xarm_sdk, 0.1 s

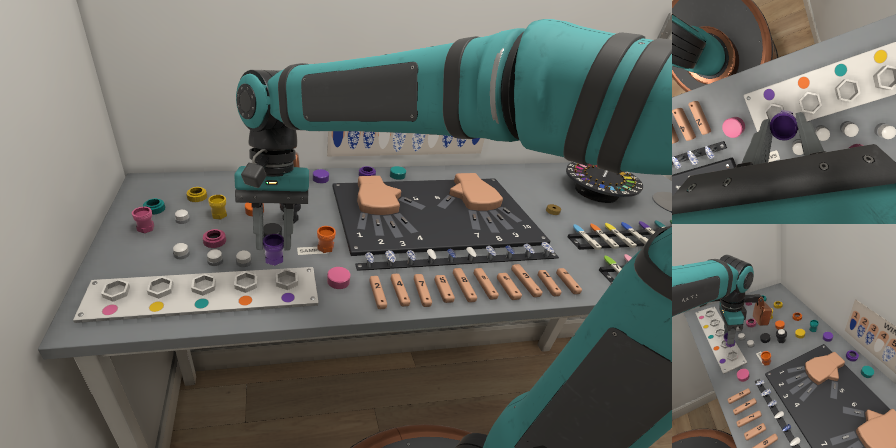R 311 357 91, -26 -3 -97, -12 99 0, 34. Camera -226 234 527, 81 3 -59, 8 -100 5
arm.set_servo_cartesian([311.4, 356.8, 91.3, 179.8, -15.2, -172.9])
arm.set_gripper_position(260)

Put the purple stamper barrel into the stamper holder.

arm.set_servo_cartesian([306.2, 335.6, 71.3, 180.0, -14.9, -172.0])
arm.set_gripper_position(186)
